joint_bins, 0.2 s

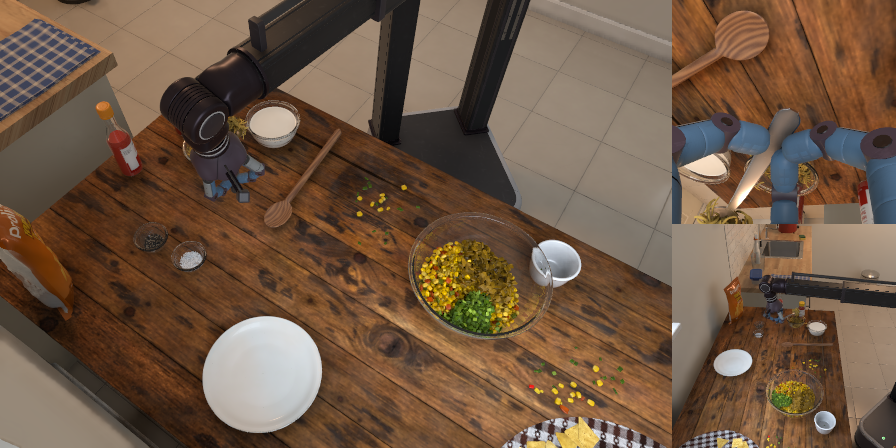R joints 52 245 245 -8 -103 46, 566 -711 138, -25 8 -97, -16 -99 -4, 6, tips 0 -19 133, 6 4 132, -6 4 132. Torso joints 775. Camera 1195 -646 916, -54 11 -83, 19 98 1

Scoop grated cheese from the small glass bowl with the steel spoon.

118 125 125 128 127 129 0 128 128 128 128 128 128 128 128 128 128
